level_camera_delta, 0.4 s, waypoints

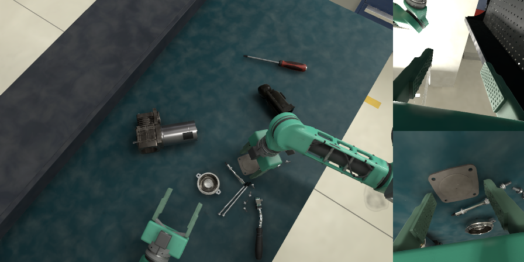R 138 1020 277, -32 94 -11, 31 0 -95, 78. L -59 851 138, 44 -20 87, -90 -5 44, 78. Base. Camera 1033, -3 93 36, 100 3 0

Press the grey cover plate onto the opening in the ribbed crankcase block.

R500501501500500500500 L500500500 B500500500
